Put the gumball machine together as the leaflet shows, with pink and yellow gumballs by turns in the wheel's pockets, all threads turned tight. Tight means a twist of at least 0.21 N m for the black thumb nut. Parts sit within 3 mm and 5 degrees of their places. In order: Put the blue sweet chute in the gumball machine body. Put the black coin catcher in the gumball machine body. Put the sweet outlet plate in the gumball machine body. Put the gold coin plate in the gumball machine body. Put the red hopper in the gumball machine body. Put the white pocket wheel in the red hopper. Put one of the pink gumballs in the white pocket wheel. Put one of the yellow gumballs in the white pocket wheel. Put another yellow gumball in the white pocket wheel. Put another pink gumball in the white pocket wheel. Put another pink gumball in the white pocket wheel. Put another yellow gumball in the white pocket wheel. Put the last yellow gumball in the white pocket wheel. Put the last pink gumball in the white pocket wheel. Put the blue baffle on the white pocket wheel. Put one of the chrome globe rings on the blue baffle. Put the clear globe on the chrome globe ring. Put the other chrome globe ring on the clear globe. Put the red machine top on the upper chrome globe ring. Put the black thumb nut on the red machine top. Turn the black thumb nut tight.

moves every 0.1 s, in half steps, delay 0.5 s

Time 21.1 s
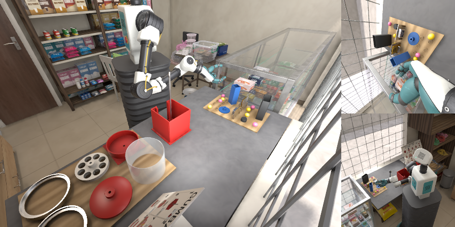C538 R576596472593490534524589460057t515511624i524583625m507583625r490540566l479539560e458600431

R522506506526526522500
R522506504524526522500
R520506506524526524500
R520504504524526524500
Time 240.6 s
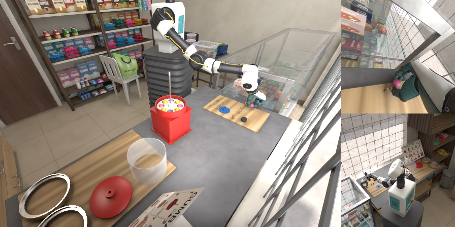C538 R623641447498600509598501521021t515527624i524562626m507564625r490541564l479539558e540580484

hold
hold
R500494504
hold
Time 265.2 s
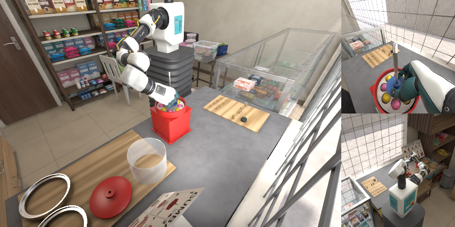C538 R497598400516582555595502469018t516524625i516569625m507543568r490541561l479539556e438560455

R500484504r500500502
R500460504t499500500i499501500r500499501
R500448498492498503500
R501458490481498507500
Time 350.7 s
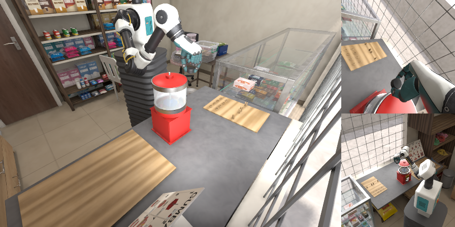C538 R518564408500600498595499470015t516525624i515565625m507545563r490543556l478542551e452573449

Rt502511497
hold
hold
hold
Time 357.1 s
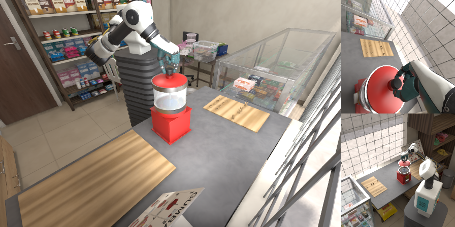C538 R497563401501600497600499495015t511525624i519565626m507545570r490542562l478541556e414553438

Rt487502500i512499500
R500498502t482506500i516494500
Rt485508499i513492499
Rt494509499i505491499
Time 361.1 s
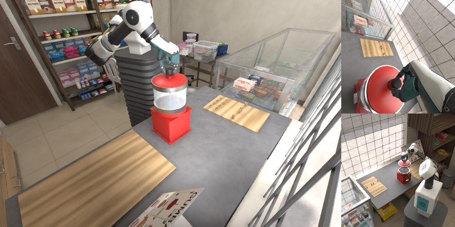C538 R497563401501600497600499495015t515525624i516565626m507545570r490542562l478541556e413553438

Rt482507500i516493500
Rt487509500i512492500
Rt497510500i504491499
Rt505511499i496489497
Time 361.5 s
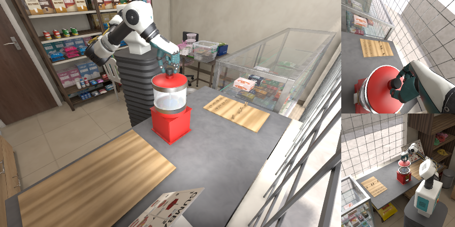C538 R497563401501600497600499495021t517521624i515569626m507545570r490542562l478541556e413553438

Rt509511499i493488497
Rt510507499i494491497
Ri494492497
Rt510506499i493492497
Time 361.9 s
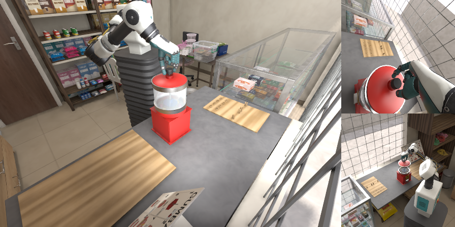C538 R497563401501600497600499495011t498528624i532562626m507545570r490542562l478541556e413553438

Rt511506499i492492497
Rt512507498i492492496
Rt513508497i493492496
Rt513510497i493491496
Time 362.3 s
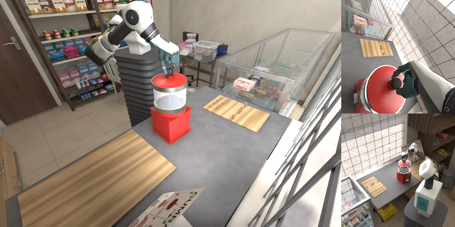C538 R497563401501600497600499495006t501531624i530559626m507545570r490542562l478541556e413553438

Rt512511497i494490497
R500496504t510512497
Rt505500500i498500500
Rt502497500i499503500
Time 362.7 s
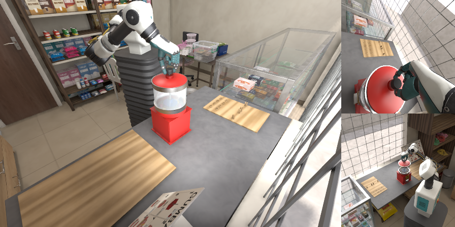C538 R497563401501600497600499495012t506527624i523563626m507545570r490542562l478541556e413553438

Rt501496500i499504500
Rt496497500i503503500
Rt488500500i510500500
Rt483505500i516495500
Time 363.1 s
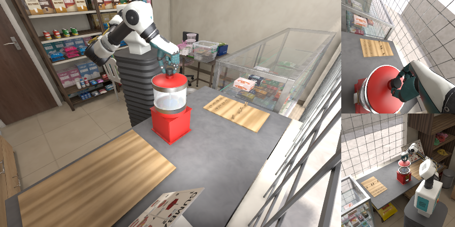C538 R497563401501600497600499495015t516525624i515565626m507545570r490542562l478541556e413553438

Rt484508500i515492500
Rt492509499i507491499
Rt502511499i499490498
Rt508512499i493488497
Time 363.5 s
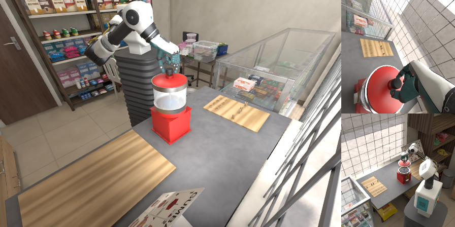C538 R497563401501600497600499495021t515521624i517569626m507545570r490542562l478541556e413553438

Rt510508500
Rt510507500i494491497
Rt511507499i494492497
Ri493492497
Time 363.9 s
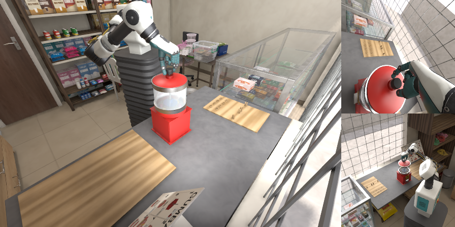C538 R497563401501600497600499495008t498529624i532560626m507545570r490542562l478541556e413553438

Rt512507498i492492496
Rt513508498i492491496
Rt514509497i492491496
Rt513511497i493489496
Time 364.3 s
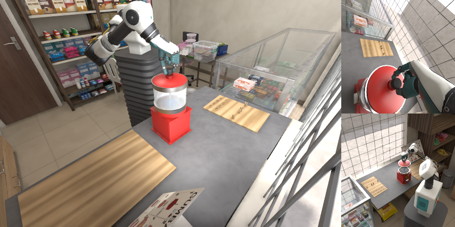C538 R497563401501600497600499495006t501531624i530560626m507545570r490542562l478541556e413553438

Rt511512497
Rt506500500i496499500
Rt504498500i498502500
Rt503496500i499504500
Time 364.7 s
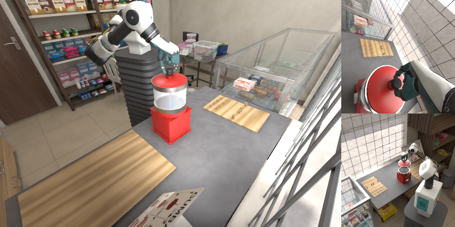C538 R497563401501600497600499495013t507526624i523564626m507545570r490542562l478541556e413553438

Rt500497499i501503499
Rt492499500i508501500
Rt485503500i514496500
Rt483508500i516492500
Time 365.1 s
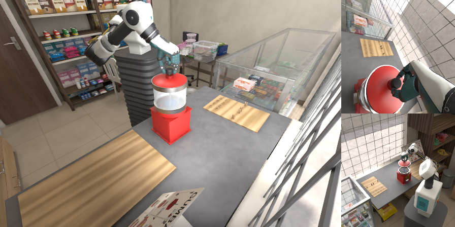C538 R497563400501600497600499495017t515524624i515566626m507545570r490542562l478541556e413553438

Rt489509500i510492500
Rt498510500i502491499
Rt506511499i495489497
Rt509511499i493488497
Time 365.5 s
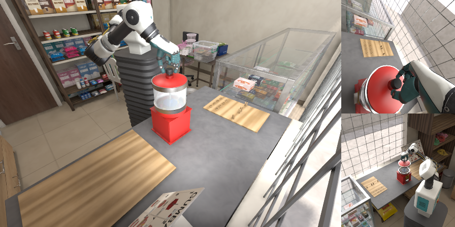C538 R497563401501600497600499495021t512521624i520569626m507545570r490542562l478541556e413553438

Rt510507499i494491497
Ri493491497
Rt511506499i493492497
Rt511507498i492492496
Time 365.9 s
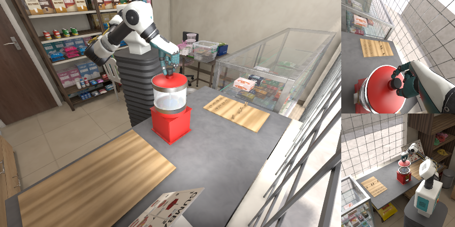C538 R497563401501600497600499495007t499531624i532560626m507545570r490542562l478541556e413553438

Rt512508498i492491496
Rt512509497i492491496
Rt512510497i493490496
Rt511511497i495489497
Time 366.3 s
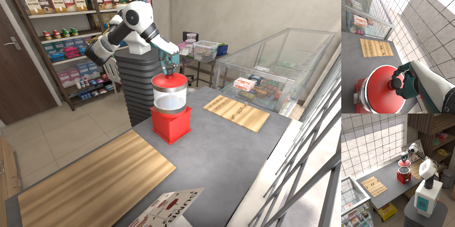C538 R497563401501600497600499495008t502530624i529560626m507545570r490542562l478541556e413553438

hold
Rt503499500i498501500
Rt502496500i499504500
Rt501496500
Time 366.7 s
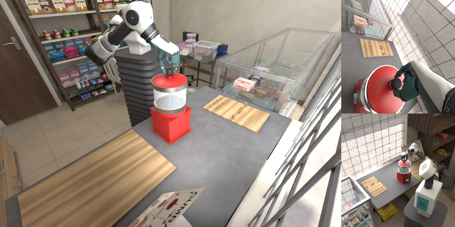C538 R497563401501600497600499495014t512525624i519565626m507545570r490542562l478541556e413553438

Rt495497500i504502500
R500498502t487501500i512499500
Rt482506500i516494500
Rt485508500i514493500
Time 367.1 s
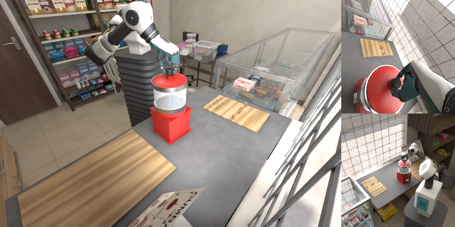C538 R497563401501600497600499495016t516524624i515566626m507545570r490542562l478541556e413553438

Rt494509500i505491499
Rt503511499i497490498
Rt509512499i493488497
Rt510507499
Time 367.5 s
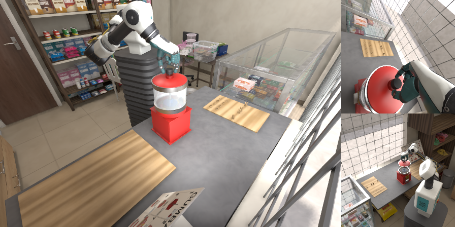C538 R497563401501600497600499495020t508522624i523568626m507545570r490542562l478541556e413553438

Rt510506499i494492497
Rt510506499i493492497
Rt511506499i493492497
Rt511507498i492492496
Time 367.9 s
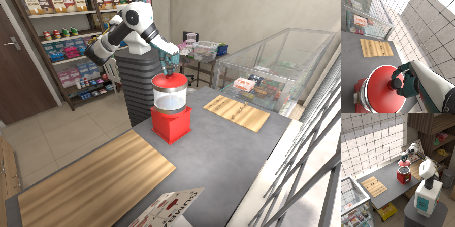C538 R497563401501600497600499495005t500532624i531559625m507545570r490542562l478541556e413553438

Rt512508497i492492496
Rt512509497i492491496
Rt511511497
Rt509512497i497489497
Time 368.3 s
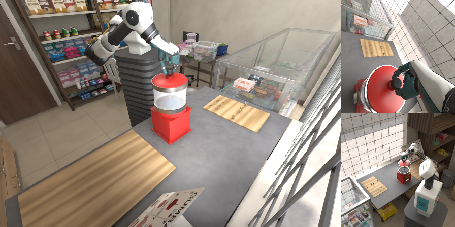C538 R497563401501600497600499495008t503529624i528560626m507545570r490542562l478541556e413553438

Rt504500500i497500500
Rt503497500i498503500
Rt502496500i499504500
Rt498497500i502503500
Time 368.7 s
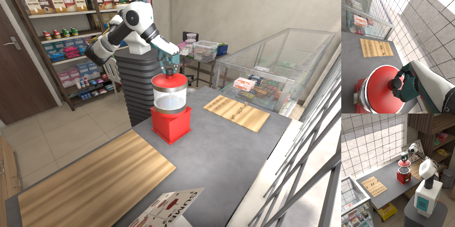C538 R497563401501600497600499495014t512525624i518564626m507545570r490542562l478541556e413553438

Rt490499500i509501500
Rt483504500i515496500
Rt483508500i516492500
Rt491509499i509492499
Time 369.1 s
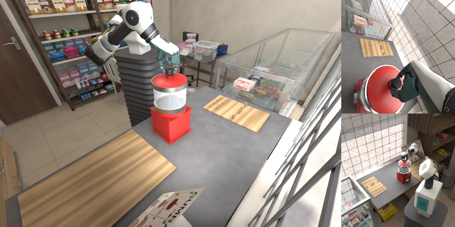C538 R497563401501600497600499495018t517523624i515567626m507545570r490542562l478541556e413553438

Rt500510499i500490498
Rt507511499i494489497
Rt509511499i493489497
Rt510507500i494491498
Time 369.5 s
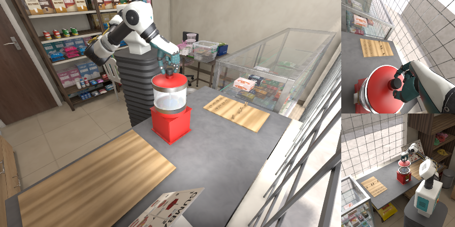C538 R497563401501600497600499495018t504523624i527567626m507545570r490542562l478541556e413553438

Ri494492497
Rt511506499i493492497
Rt512506498i492492496
Rt513507497i492492496
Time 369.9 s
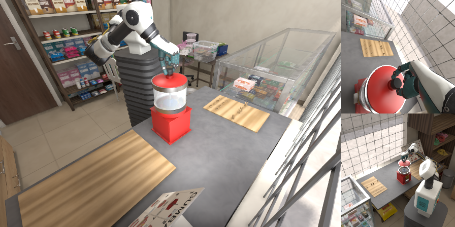C538 R497563401501600497600499495005t500531624i531559625m507545570r490542562l478541556e413553438

Rt513509497i492491496
Rt512510497i493490496
Rt510512497i495489497
Rt508513497
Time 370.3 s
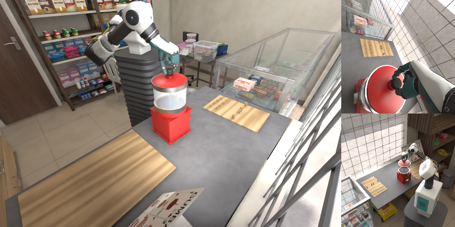C538 R497563401501600497600499495009t503529624i528561626m507545570r490542562l478541556e413553438

Rt503499500i498501500
Rt503496500i499504500
Rt500496500
Rt493498500i506502500
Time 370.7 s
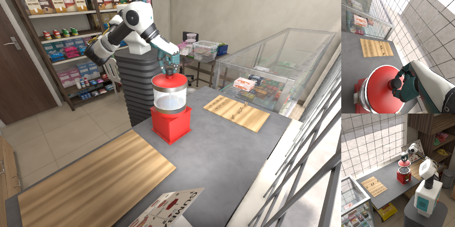C538 R497563401501600497600499495015t514525624i517565626m507545570r490542562l478541556e413553438

Rt485502500i513498500
Rt483507500i517493500
Rt488509500i512492500
Rt497509500i504491499
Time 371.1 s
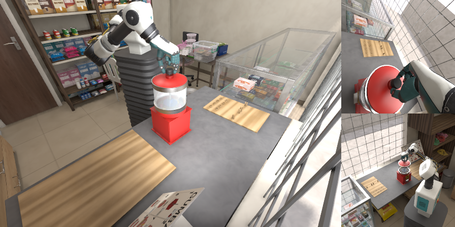C538 R497563401501600497600499495020t517522624i515568626m507545570r490542562l478541556e413553438

Rt505511499i496489497
Rt509511499i493488497
Rt510508499i493490497
Rt509507499i493491497
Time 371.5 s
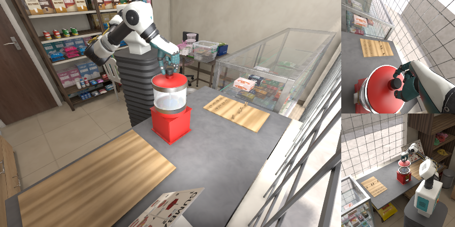C538 R497563401501600497600499495013t500526624i532563626m507545570r490542562l478541556e413553438

Rt510507499i493492497
Rt511507498i492492496
Rt513508498i492492496
Rt513509497i492491496
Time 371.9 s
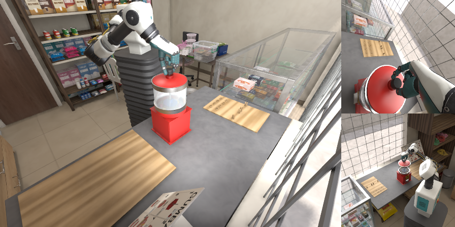C538 R497563401501600497600499495006t501531624i531559626m507545570r490542562l478541556e413553438

Rt513510497i493490496
Rt512511497i494489496
Ri497488497
Rt504500500i497500500
